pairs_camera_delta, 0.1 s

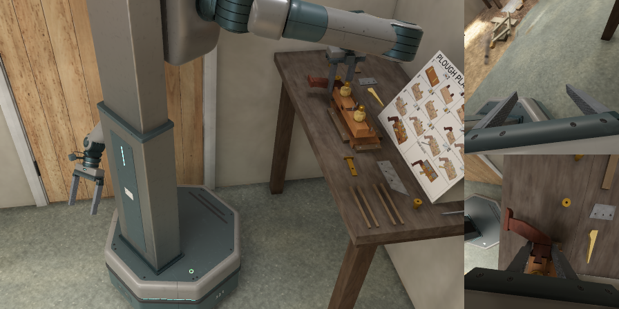R 385 -243 1736, -4 74 67, 98 -9 15, 51. L -593 208 1899, -21 98 6, -80 -21 57, 128. Base. Camera 1845, 3 -74 -67

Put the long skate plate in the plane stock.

R: position x=+1 y=-15 z=-13 rotation rx=+0.1 ry=+0.0 rz=+0.0 | L: position x=+0 y=+0 z=+0 | base forward=+0 left=+0 turn_left=+0.0
